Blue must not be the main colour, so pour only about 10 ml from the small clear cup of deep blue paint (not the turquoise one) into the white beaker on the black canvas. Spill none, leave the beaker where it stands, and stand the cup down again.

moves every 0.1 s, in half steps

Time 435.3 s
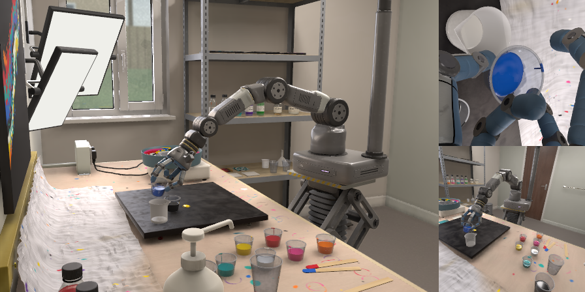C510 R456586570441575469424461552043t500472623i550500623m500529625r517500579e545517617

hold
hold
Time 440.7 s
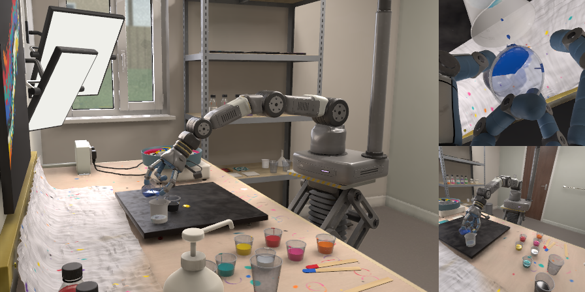C510 R452587565441575469443434450043t500472623i550500623m500529625r517500579e543528614

R504494512471538485500
R504494512470540484500
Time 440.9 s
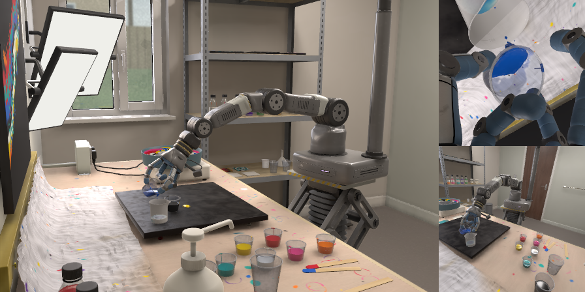C510 R452586566441575469433433468043t500472623i550500623m500529625r517500579e543526615

R504494512470538484500
R505496511471536485500
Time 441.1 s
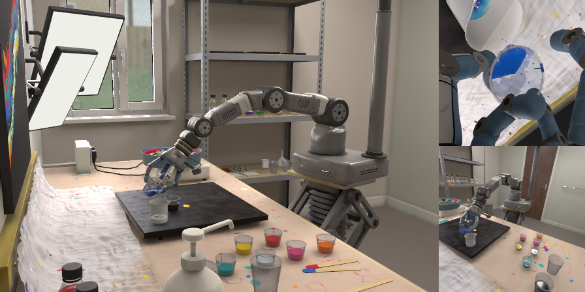C510 R452586567441575469425435486043t500472623i550500623m500529625r517500579e544524615

R506496509475534487500
R506498509477530487500
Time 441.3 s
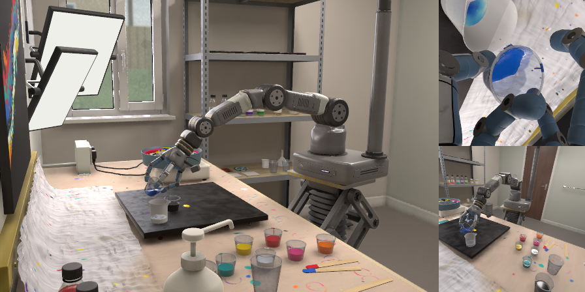C510 R453586568441575469421438501043t500472623i550500623m500529625r517500579e544522616

R505498506479528488500
R505496506480526491500
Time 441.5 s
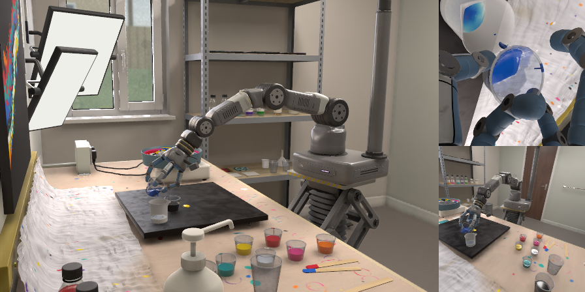C510 R453586568441575470420442514043t500472623i550500623m500529625r517500579e544522616

R507496505480526491500
R507498507479526488500
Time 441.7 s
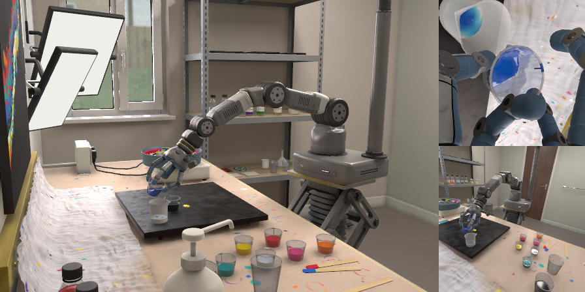C510 R454586568441575470420447527043t500472623i550500623m500529625r517500579e544520616

R507498505479524488500
R507498505480524491500
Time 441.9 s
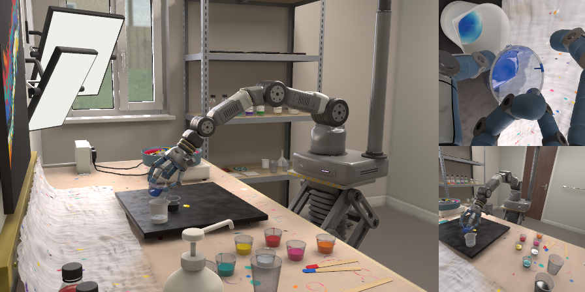C510 R454586569441575469420453538043t500472623i550500623m500529625r517500579e544519616

R507498505480526491500
R508498503481526489500
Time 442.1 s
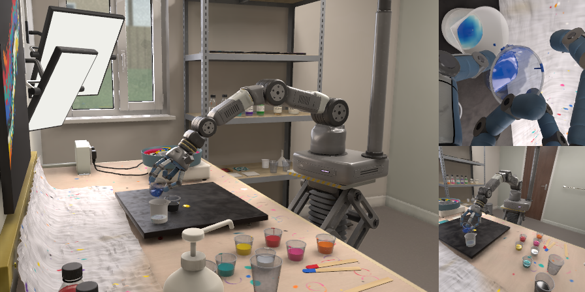C510 R455586569441574469423460550043t500472623i550500623m500529625r517500579e545518616

R508498503479526488500
R509498501478524490500
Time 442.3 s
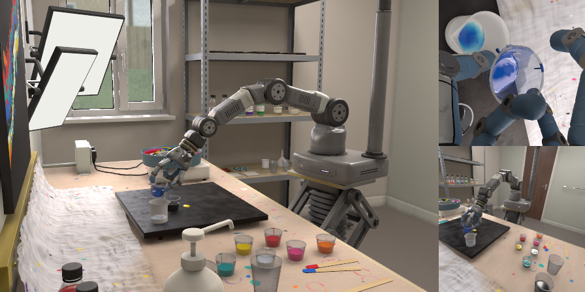C510 R456586569441575469427467560043t500472623i550500623m500529625r517500579e545518616

R518498495480522491500
R532500488481520489500
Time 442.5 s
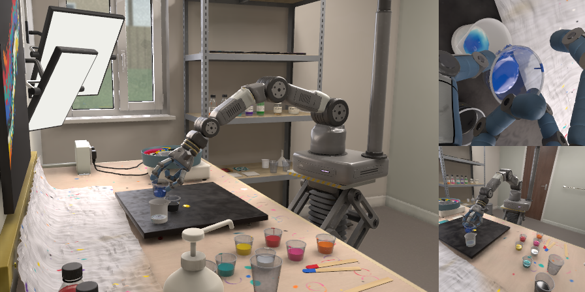C510 R458587568441574468431475568043t500472623i550500623m500529625r517500579e546516616

R556498475481518489500
R581496464479514488500
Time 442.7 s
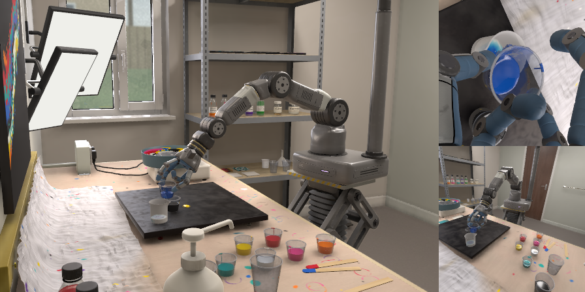C510 R465587565442574466435483574043t500472623i550500623m500529625r517500579e548512615

R599494459480508486500
R608496460484504489500
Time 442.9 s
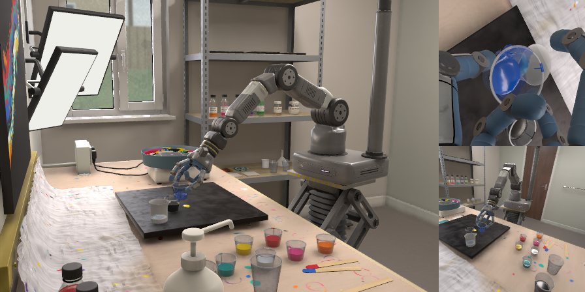C510 R477586560445574462437492577043t500472623i550500623m500529625r517500579e552506613

R614496462487500491500
R616498466491494492500
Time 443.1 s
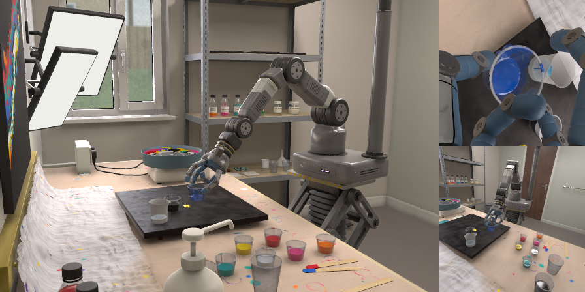C510 R489586555447574458436498577043t500472623i550500623m500529625r517500579e558500612

R618498470496488495500
R619498475499482497500
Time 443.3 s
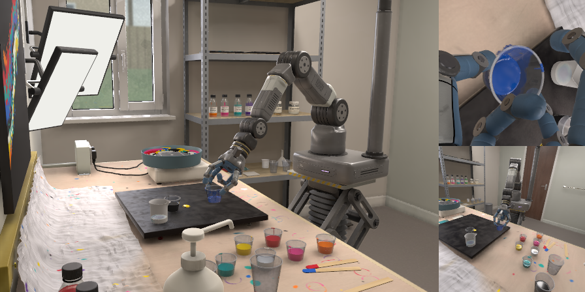C510 R502586552451574455432499573043t500472623i550500623m500529625r517500579e563495610

R621498484498480499500
R618498491498478499500
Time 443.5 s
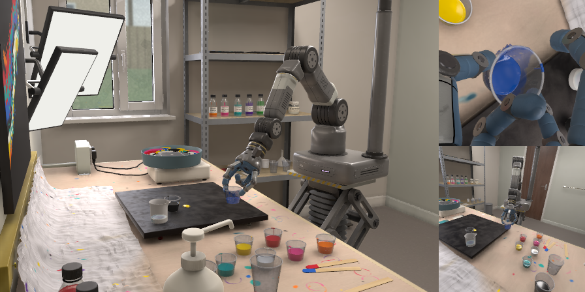C510 R516586550454574451426500568043t500472623i550500623m500529625r517500579e568491610

R619500497501478498500
R618504501501478498500
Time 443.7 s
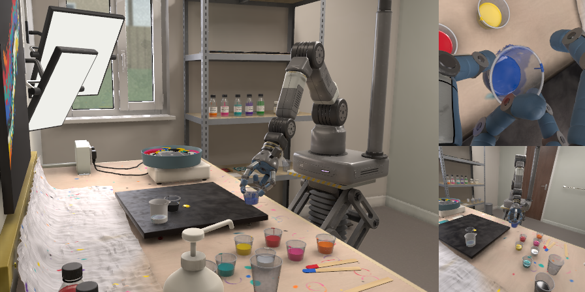C510 R529587550459574447421500561043t500472623i550500623m500529625r517500579e574488610

R615516509500478500500
R609532514500478500500
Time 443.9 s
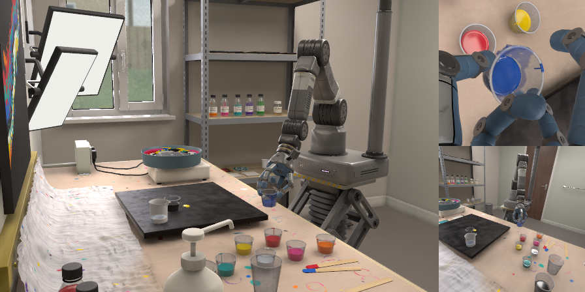C510 R542590551463574444416499554043t500472623i550500623m500529625r517500579e578486609

R591560516501482498500
R569582516499486497500
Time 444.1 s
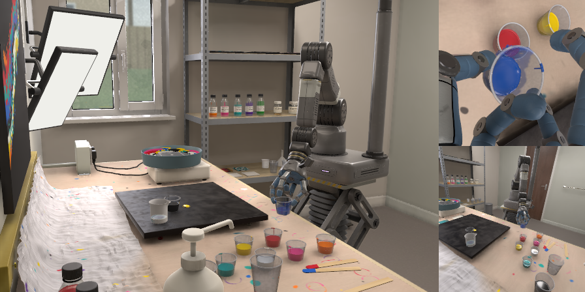C510 R551597552467575442413499549043t500472623i550500623m500529625r517500579e580488605

R543590512498490499500
R519584508
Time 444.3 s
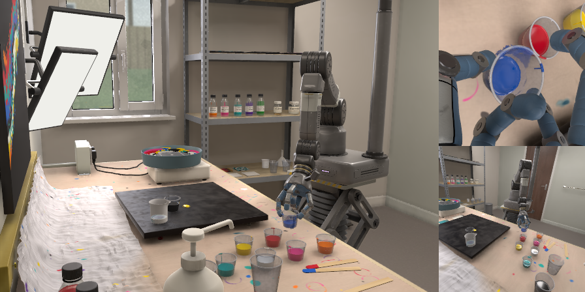C510 R555608553469574441411500546043t500472623i550500623m500529625r517500579e578496598

R507558505500498500500
R502530504
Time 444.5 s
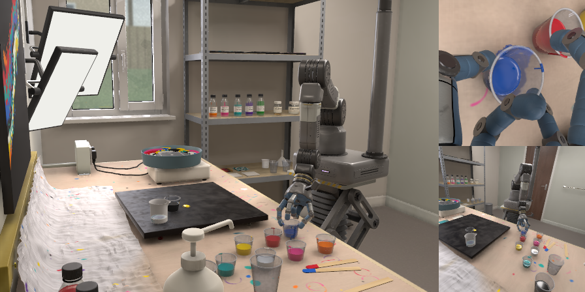C510 R555613553469574441411500546043t500472623i550500623m500529625r517500579e576502594

R501512503
R501504503
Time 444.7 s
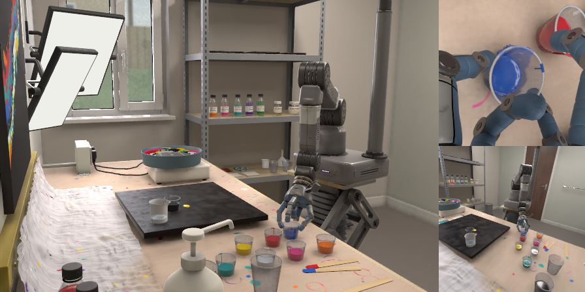C510 R555615553469574441411500546043t500472622i550500623m500529625r517500579e576504593

hold
hold
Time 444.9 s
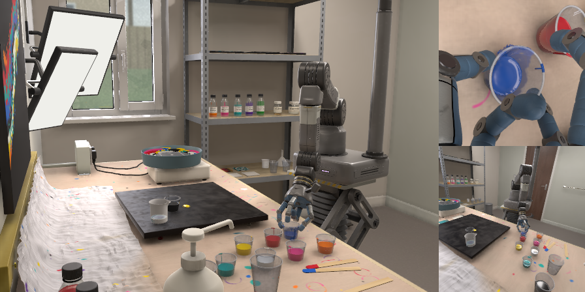C510 R556615553469574441411500546043t500473622i550500623m500529625r517500579e576504593

hold
hold
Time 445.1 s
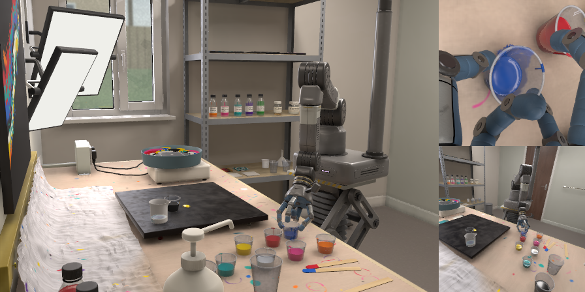C510 R555615553469575441411500546043t500473622i550500623m500529625r517500579e576504593

hold
hold
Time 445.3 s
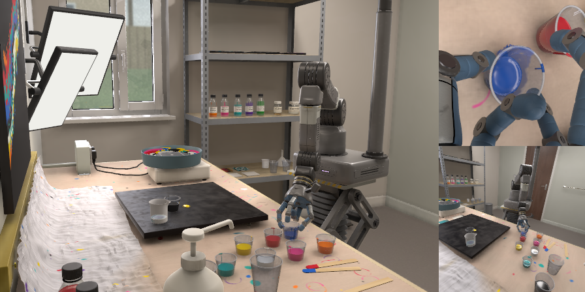C510 R555615553469575441411500546043t500473622i550500623m500529625r517500579e576504593

hold
Rt500493501m500505501
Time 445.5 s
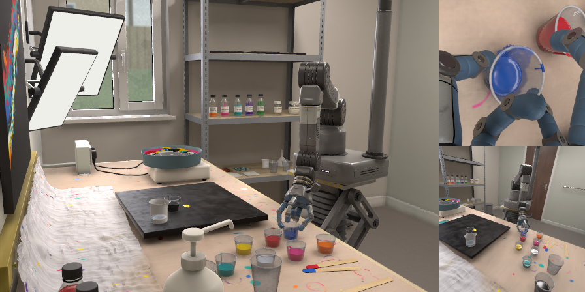C510 R555615553469575441411500546044t500472622i550500623m500529625r517500579e576504593

hold
Rt500492501m500506501
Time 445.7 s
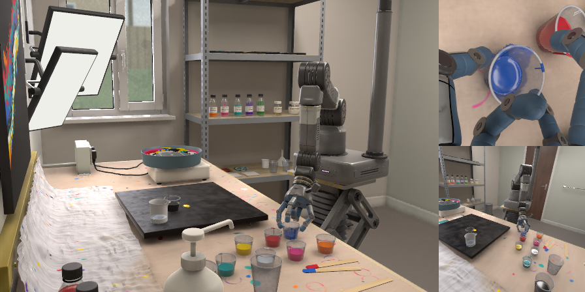C510 R555615553469575441411500546052t500467623i550500623m500533626r517500579e576504593

Rt500493500m500503499
R501498503t500493500m500502499
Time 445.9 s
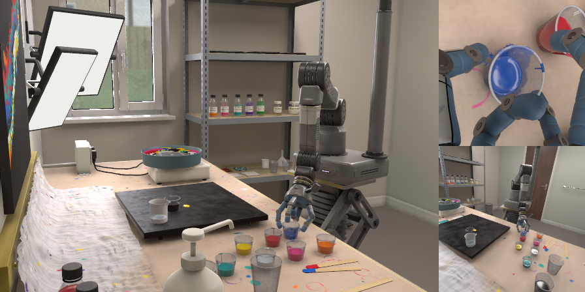C510 R555615553469575441411500546058t500463623i550500623m500534626r517500579e576504593

Rt500493500m500502499
hold
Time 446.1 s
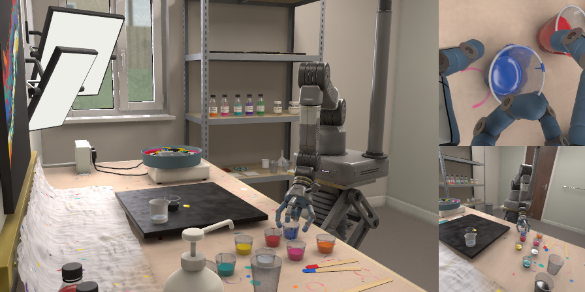C510 R555615553469575441411500546063t500459623i550500623m500535625r517500579e576504593

Rm500502499
Rm500502499
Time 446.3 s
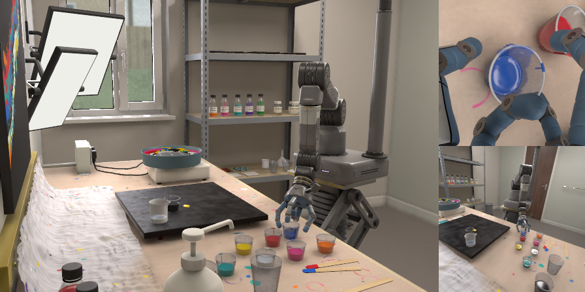C510 R555615553469575441411500546065t500458623i550500623m500536625r517500579e576504593

Rm500502499
Rm500502499
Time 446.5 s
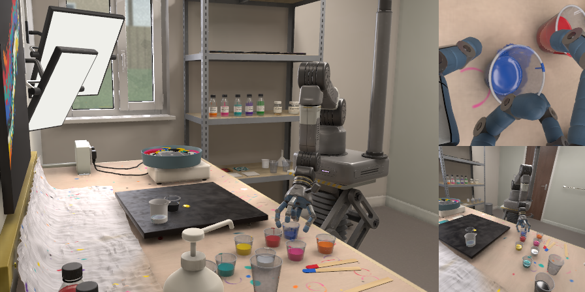C510 R555615553469575441411500546066t500458623i550500623m500537624r517500579e576504593

Rm500503499
hold
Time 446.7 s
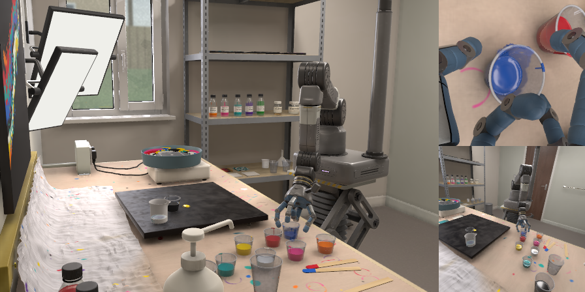C510 R555615553469575441411500546068t500457623i550500623m500539623r517500579e576504593

R501494503m500504500
R501488503m500504500
